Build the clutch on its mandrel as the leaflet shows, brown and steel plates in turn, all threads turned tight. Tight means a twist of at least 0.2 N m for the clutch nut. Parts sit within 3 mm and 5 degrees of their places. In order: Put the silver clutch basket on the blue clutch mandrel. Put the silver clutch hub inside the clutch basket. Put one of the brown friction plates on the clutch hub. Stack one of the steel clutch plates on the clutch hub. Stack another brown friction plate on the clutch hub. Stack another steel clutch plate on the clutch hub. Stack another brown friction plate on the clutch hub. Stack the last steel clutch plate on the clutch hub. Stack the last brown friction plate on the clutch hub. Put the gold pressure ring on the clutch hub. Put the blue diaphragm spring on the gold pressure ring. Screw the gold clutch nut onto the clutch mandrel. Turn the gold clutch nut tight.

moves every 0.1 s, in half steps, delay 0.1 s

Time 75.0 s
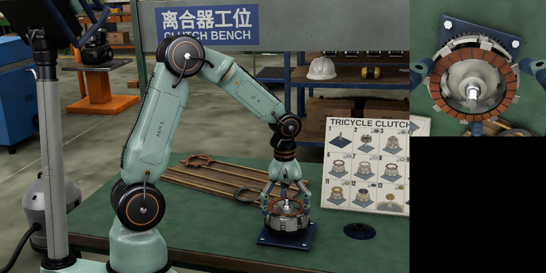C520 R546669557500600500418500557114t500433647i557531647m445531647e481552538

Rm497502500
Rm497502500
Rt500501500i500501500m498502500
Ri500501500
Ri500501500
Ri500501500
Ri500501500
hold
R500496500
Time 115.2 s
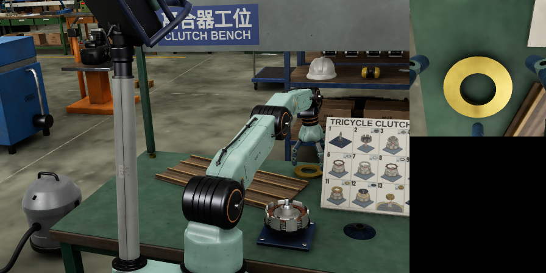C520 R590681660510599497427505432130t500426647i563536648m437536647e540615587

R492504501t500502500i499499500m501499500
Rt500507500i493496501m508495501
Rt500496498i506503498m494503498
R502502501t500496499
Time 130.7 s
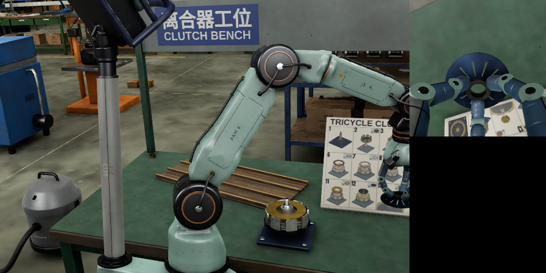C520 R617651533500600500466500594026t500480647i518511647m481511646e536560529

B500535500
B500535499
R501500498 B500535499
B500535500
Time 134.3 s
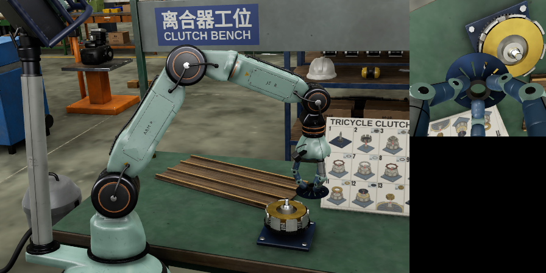C520 R565651552500600500466500594026t500480647i518510647m481511646e483560548

Ri485492493m512491494 B500509501
B500508500
B500507500
B500507500
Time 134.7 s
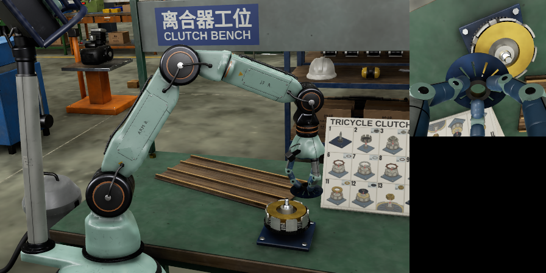C520 R561651553500600500466500594026t500480647i518511647m481511646e479560550

B500506500
Ri487490493 B500505500
B500504500
B500504500
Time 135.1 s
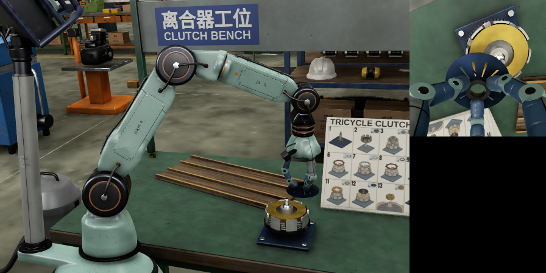C520 R559651554500600500466500594026t500480647i518511647m481511646e477560551

hold
B500502500
hold
hold
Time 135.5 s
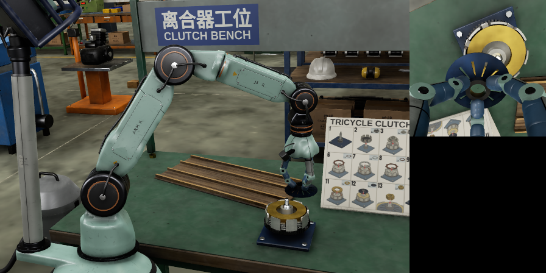C520 R558651554500600500466500594026t500480647i518510647m481511646e475560551

hold
hold
hold
Rm513493494
hold
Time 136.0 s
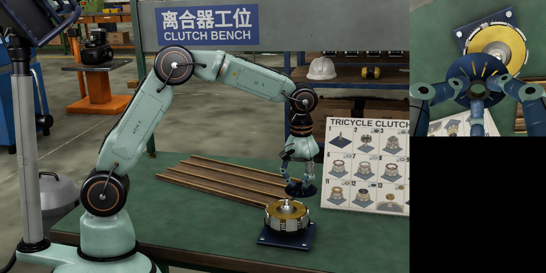C520 R558651554500600500466500594026t500480647i518510647m481511646e475560551

hold
hold
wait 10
R485506504
R468512507
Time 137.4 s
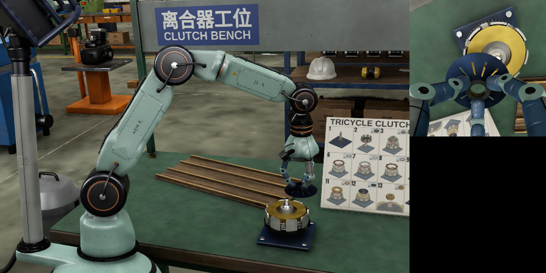C520 R558651554500600500466500594026t500480647i518510647m481511646e475560551

R457512508
R457512508
R471514506
R486516502
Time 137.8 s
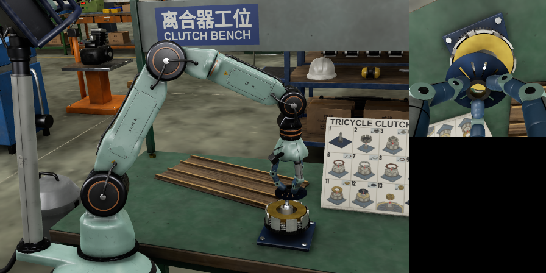C520 R550654556500600500466500594026t500480647i518510647m481511646e470556552

R497512500
hold
hold
hold
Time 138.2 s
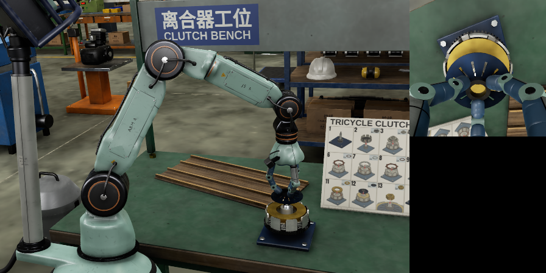C520 R548656556500600500466500594026t500480647i518510647m481511646e469556552

R500508500
R498520499
R500526500
R500524500
R500524500
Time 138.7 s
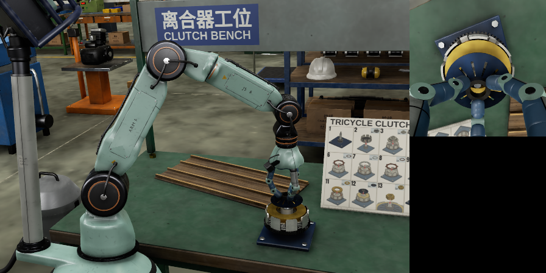C520 R548660556500600500466500594026t500480647i518510647m481511646e471557552

R500526500
R500526500
R500522500t500509496i490493495m510494495
R500514500t500503499i496498499m503498499
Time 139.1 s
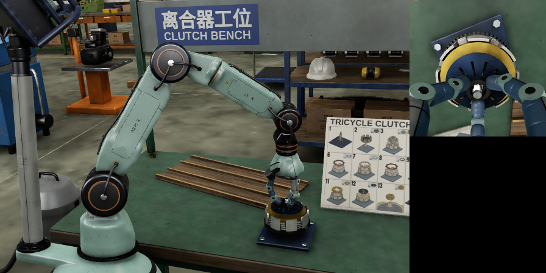C520 R548665556500600500466500594026t500480647i518510647m481511646e473559553

Rt500499500i501501500m499501500
Rt500497500i503502500m497502500
Rt500495500i504503500m496502500
Rt500491499i508505500m492504500
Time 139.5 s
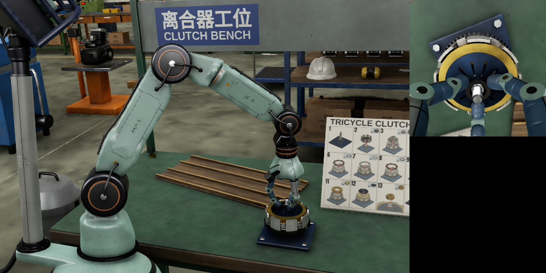C520 R548667556500600500466500594030t500478647i519511647m480512646e473559553

Rt500491499i508505500
Rt500496500i507504500
Ri501501500m500500501
Rm502499500
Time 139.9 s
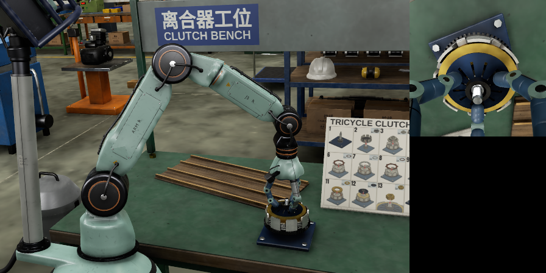C520 R548667556500600500466500594048t500469646i527516646m472516646e474559553

Rt500501500i498499500m502499500
hold
hold
R499478502503500500500
R495458506504500501500
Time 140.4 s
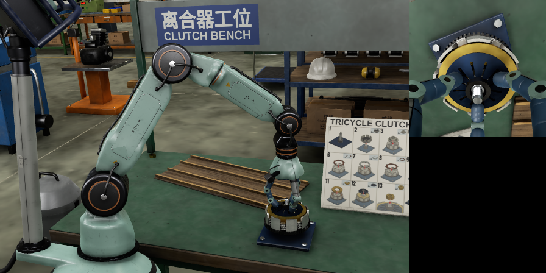C520 R548667556500600500466500594045t500470647i526515646m474515647e474559553

R481450523504498501500
R467458545504496501500
R454474568504494501500
R443492582504492501500
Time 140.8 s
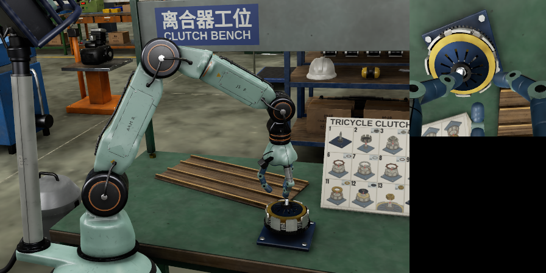C520 R543657563500600503464497593045t500470647i526515646m474515647e467555553

R439500589506488499500
R437500588506484499500
R437500588506480499500
R438500586506478499500
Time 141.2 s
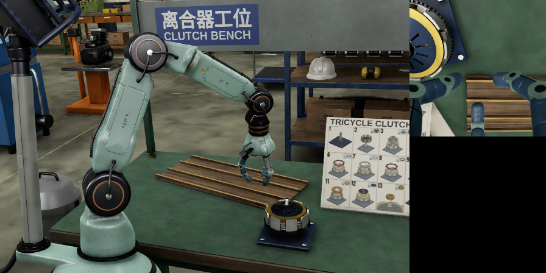C520 R530657583501600507455494589045t500470647i526515646m474515647e457552557

R439500589506476499500
R439500589506474499500
R437502588506472499500
R437504588507470497500
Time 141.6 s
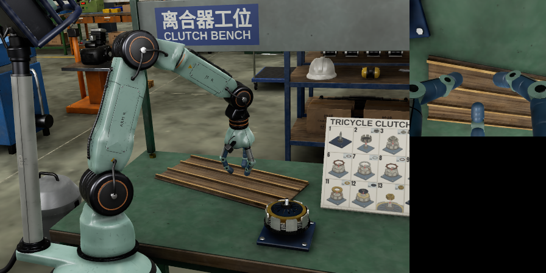C520 R518657600501600509441493581045t500470647i526515646m474515647e450550560

R440506587507468497500
R440510587505466496500
R440514587505464496500
R440516587506464495500
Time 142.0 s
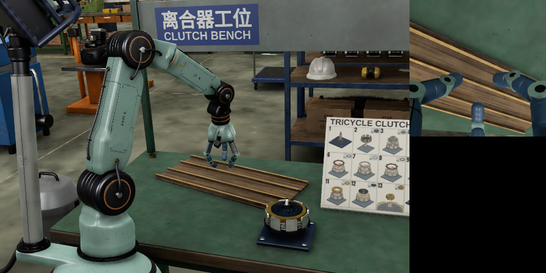C520 R503658621501599513422493562045t500470647i526515646m474515647e446550564

R440520587506464495500
R439520584506464495500
R440522587506462495500
R441522586506464495500
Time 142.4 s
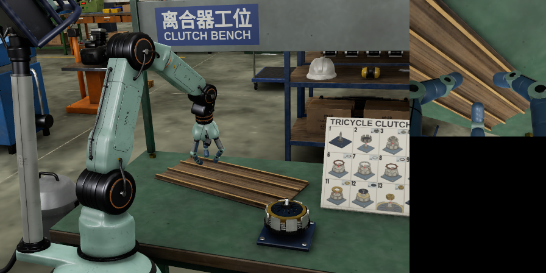C520 R489662641501599517407495538045t500470647i526515646m474515647e446553570

R441522586506466495500
R441522586506466495500
R440522587505466494500
R440520587505468494500
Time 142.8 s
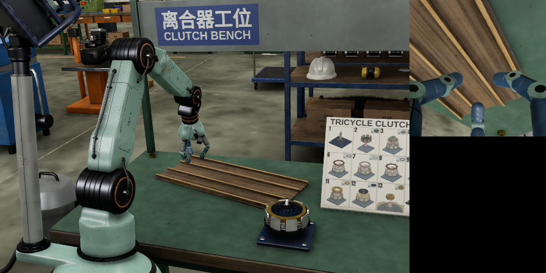C520 R476667659501598520401498512045t500470647i526515646m474515647e445557580

R440522587507472493500
R441522586506474495500
R441522586504476495500
R440522587504478495500
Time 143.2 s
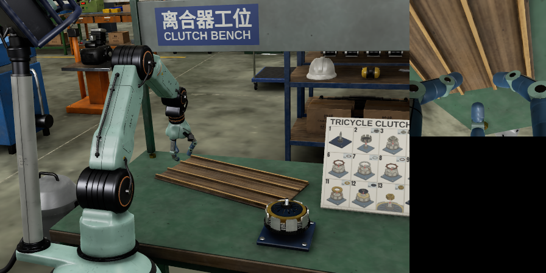C520 R464671676501597523400503493045t500470647i526515646m474515647e443564591

R440520587502480497500
R440520587501484496500
R440522587502488497500
R440522587502490497500
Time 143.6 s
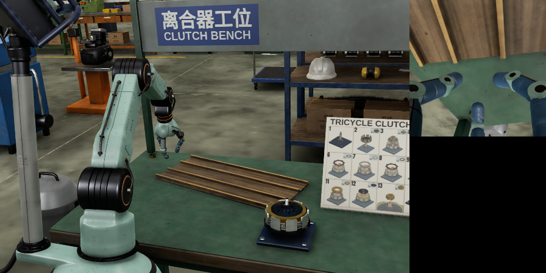C520 R449676698501597523403507477045t500470647i526515646m474515647e438576604

R440522587501492498500
R441522586
R447520577503498500500
R455516566
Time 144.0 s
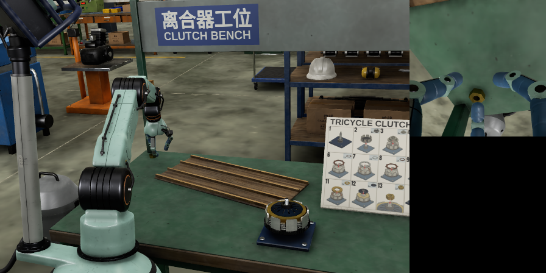C520 R438680714501597523404507473045t500470647i526515646m474515647e433593617

R468510548
R480508528502500501500
R491504513
hold
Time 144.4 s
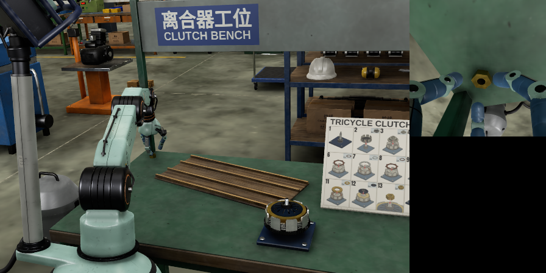C520 R430683725501597524404508472045t500470647i526515646m474515647e428610624

hold
hold
R496506502499506502500t500502499i498499499m503499499
R493514503498510503500t500506499i493496498m507496498
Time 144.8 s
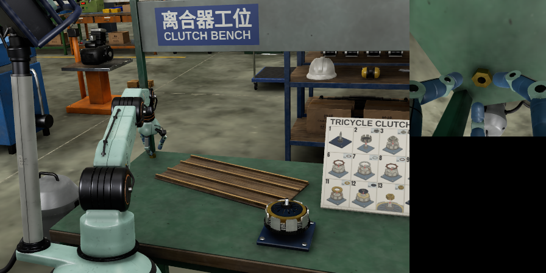C520 R430683725501597524404507473044t500470647i526515646m474515647e428611624

R495522504496506502500t500502500i498499500m502499500
R498522503t500505499i494496498m506496498
R499518502497500500500t500501500i500499500m501499500
R500512500t500499501i502501501m498501501
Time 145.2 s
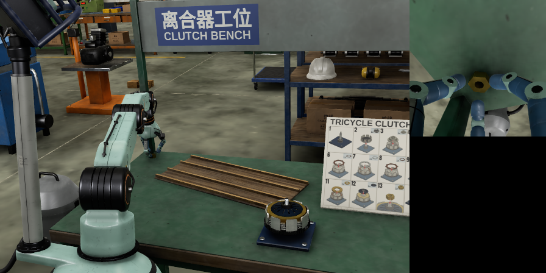C520 R429687726500598522403506476032t500475646i521512645m480512645e427618626

Ri503502502
hold
Rt500504500i497498501m503498501
Rt500503499i497499499m503499499
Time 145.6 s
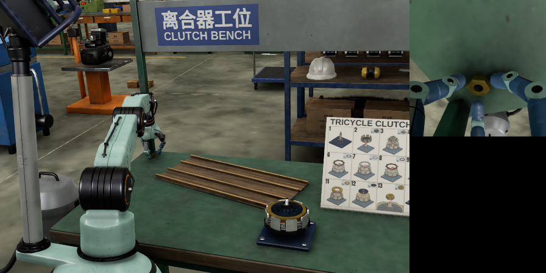C520 R429688726500598521403505476038t500474647i523513647m477513646e427620626

R500502500t500507498i492496497m508496497
Rt500502499i497498499m502499499
Rt500504499i494496498m506496498
Rt500500501i500500501m499500501
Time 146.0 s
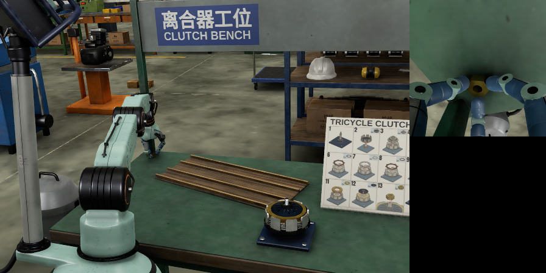C520 R429689726500598521403505476025t500479645i518510645m483510645e427620626

Rt500503499i496498499m504497499
R500500497498500499500m502499499
R499502494496500499500t500501500i499499500m501499500
R499502487493500500500m500500501
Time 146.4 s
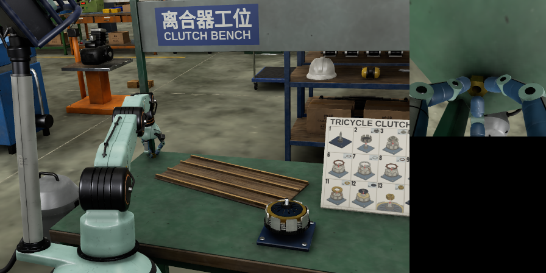C520 R429688726501598520403506476020t500481645i515509645m485508644e427620626

R500502480490500500500m500501501
R500504473487500501500
R499506467486500499500i501501500m500501500
R498506464483500500500i501501501m499502501
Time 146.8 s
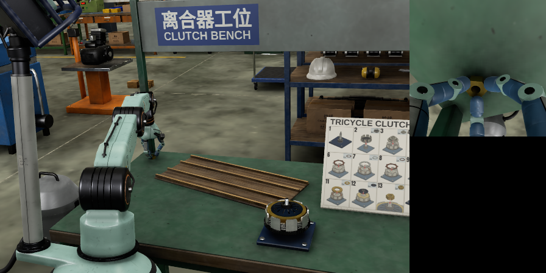C520 R428688721500599513403504476021t500481646i515509645m484508645e427620626

R498508464483500500500t500499501i502501501
R498508464484500501500
R500510463486500499500
R501510468490500500500m499503502
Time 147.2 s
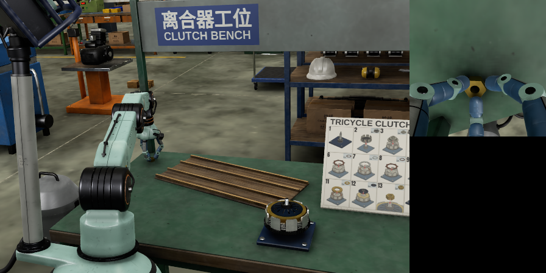C520 R428688714500600503403501476024t500480646i517510646m483507645e427617626

R499510477
R501510486i501501500
hold
hold
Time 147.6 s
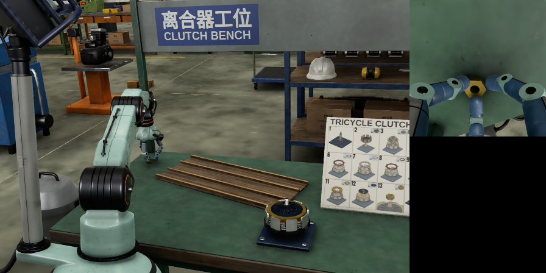C520 R428688710500600501403500476024t500480647i518510646m483508645e428610624

hold
R500504497t500499500i501500500m498503502
R500500500t500497500i503501500m496504502
R501498506498502499500t500494500i505503501m494505502
R501498508498506499500t500494500m494504501
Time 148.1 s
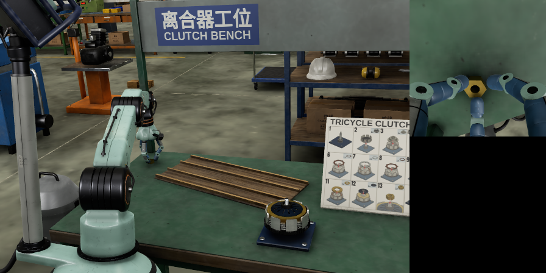C520 R428688710500600500403500476029t500477647i520511646m481510646e428611624

Ri503502500
R499500502
hold
hold
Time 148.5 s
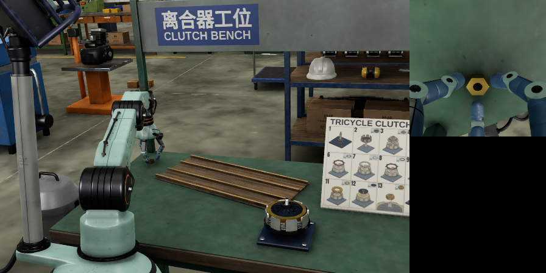C520 R428688711500600500402500479039t500473647i523513646m476513647e427614625

R500504500
R500510500
R500512500
R500508500
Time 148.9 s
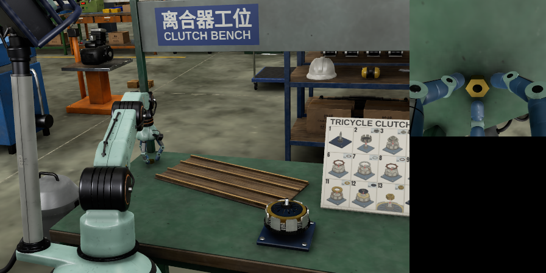C520 R428689711500600500402500479039t500472647i524514646m476513647e427615625

R500504500
hold
Rt500505500i496498500m505498500
hold
Rt500505500i496498500m505497500
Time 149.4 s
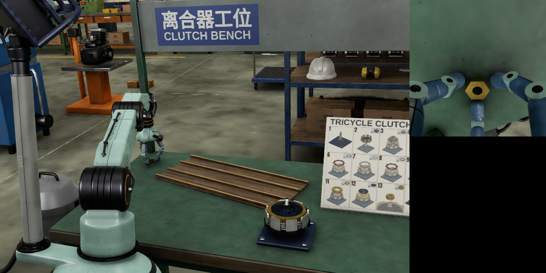C520 R428690711500600500402500479037t500474647i523513646m477513647e427615625

Rt500505500i496498500m505497500
Rt500505500i496498500m505497500
Rt500505500i496498500m505497500
Rt500501500i499499500m502499499
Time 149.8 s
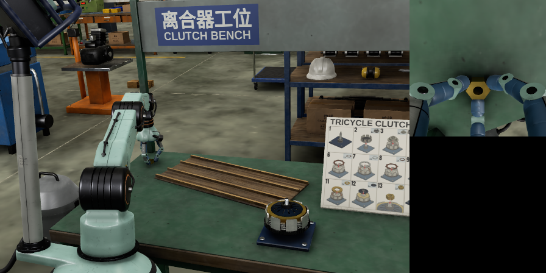C520 R428690711500600500402500479026t500480647i519511646m482510647e427615625

Rt500505497i494496497m507496496
Rt500509495i489493494m512493493
Rt500511494i486492492m515491492
Rt500511495m514492493
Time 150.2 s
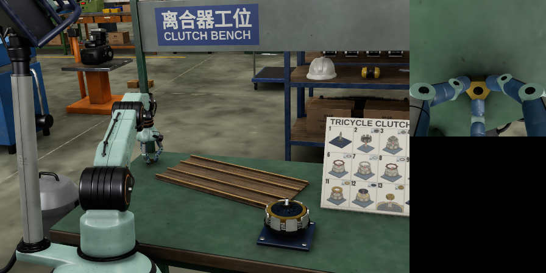C520 R428690711500600500402500479023t500481646i517510646m484509646e427615625

hold
Ri487493494
Rt500510496
hold
R500496500
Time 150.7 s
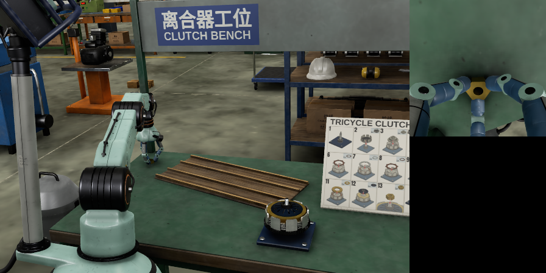C520 R428690711500600500402500479022t500481646i517510646m484509646e427615625

R501480498
R501460496
R504446488
R510438480
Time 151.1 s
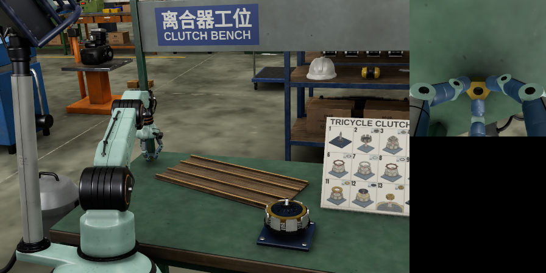C520 R428686711500600500402500479022t500481646i517510646m484509646e428612624

R519440470500502500500
R529446459
R541458446500504500500
R551468436
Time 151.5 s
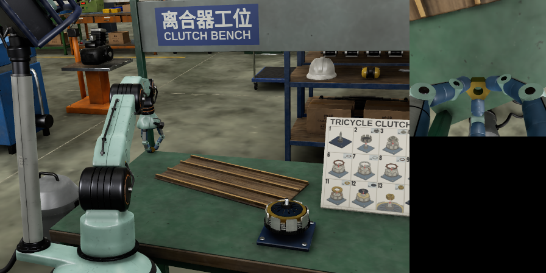C520 R432673705500600500402500480022t500481646i517510646m484509646e430596619

R559476424499504502500
R564482418497506500500
R567484413498508499500
R567486413498508499500
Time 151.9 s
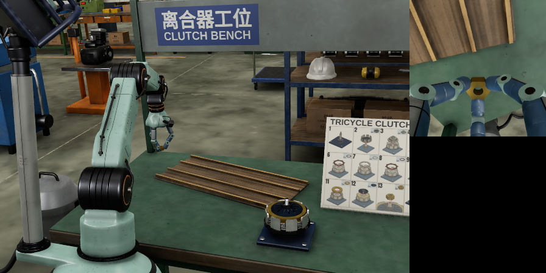C520 R445668689500600500401500483022t500481646i517510646m484509646e436578606

R569486414500508500500
R568486416500508500500
R568484416497508500500
R566484415497508500500
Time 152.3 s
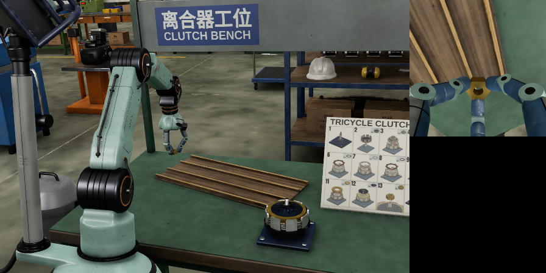C520 R460665670500600501401500489022t500481646i517510646m484509646e441565593

R568486416498508499500
R568486416498510499500
R568486416498510499500
R565486416498510499500
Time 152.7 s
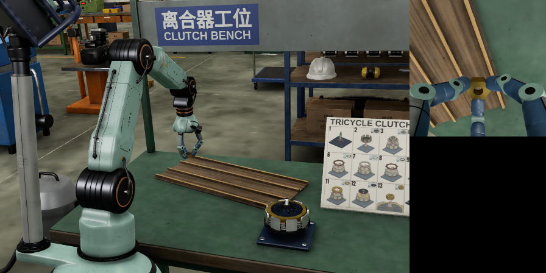C520 R474662651500600501400500496022t500481646i517510646m484509646e444557580

R565486416498510499500
R568486416498510499500
R568486416498510499500
R568486416497510500500
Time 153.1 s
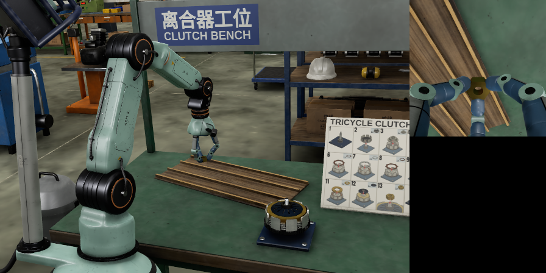C520 R487659635500600501400500503022t500481646i517510646m484509646e445553571

R567488417497510500500
R568490416498508499500m513491493
R569492414498508499500
R568494416498508499500
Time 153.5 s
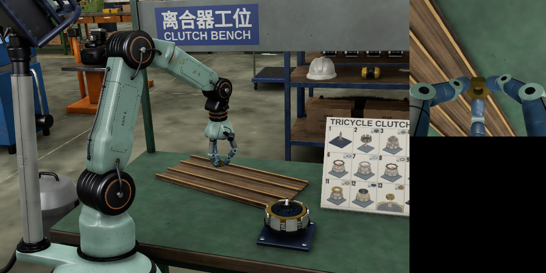C520 R504656613500600500401499511022t500481646i517510646m484509646e446550564

R569496414498508499500
R568498416498508499500
R568500416498506499500
R568500416498506499500
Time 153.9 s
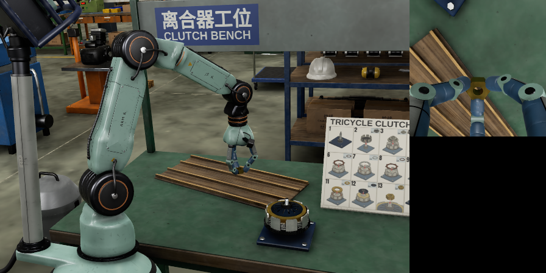C520 R519655594500600500401500517022t500481646i517510646m484509646e451550560

R568500416498506499500
R569500414498504499500
R566500415498502499500
R566500415498502499500
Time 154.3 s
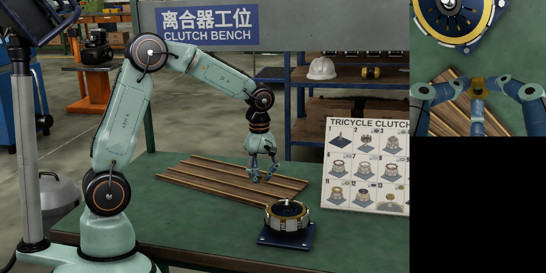C520 R533655576500600500402500521022t500481646i517510646m484509646e458552557

R561504426500502500500
R553510437
R532516459
R515518479
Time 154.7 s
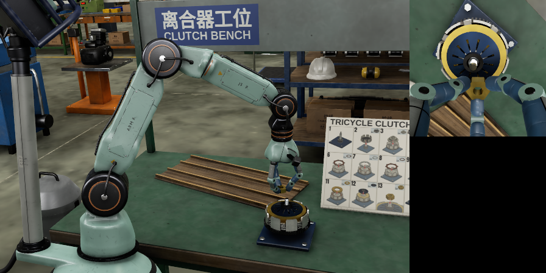C520 R546656559499600501402499522022t500481646i517510646m484509646e468556553

R505512494
Ri488492493m514493493
hold
hold
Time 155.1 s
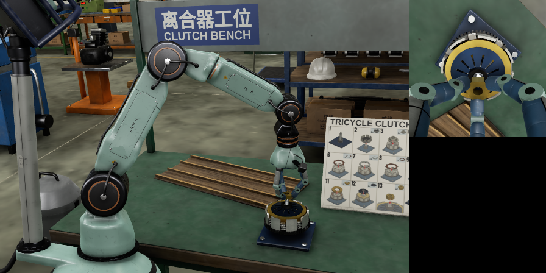C520 R548659556499600500402499522022t500481646i517510646m484509646e471557552

R499504502
R499510502
R500512500
R500512500
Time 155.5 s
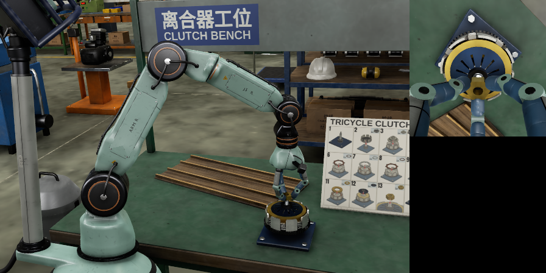C520 R548660556500600500402500522022t500481646i517510646m484509646e471557553

R500512500
R500510500
hold
hold
